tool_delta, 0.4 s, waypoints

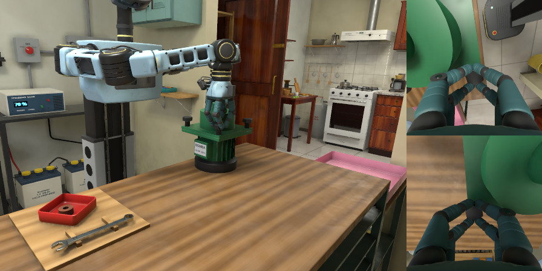R 57 192 887, 0 100 0, 71 0 70, 1, tips 20 -8 130, 19 8 131, -19 9 130, -19 -8 131. L 57 192 1099, 0 100 0, -58 0 82, 0, tips 21 5 129, 19 -10 129, -19 -6 130, -19 10 130. Base. Camera 1253, 1 25 97, 100 -3 0

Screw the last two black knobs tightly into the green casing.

R500498477500500427538t499482501i500520499m500518501r500480499 L497510476500500435543t498524502i500482502m500478502r500519501 B500500500
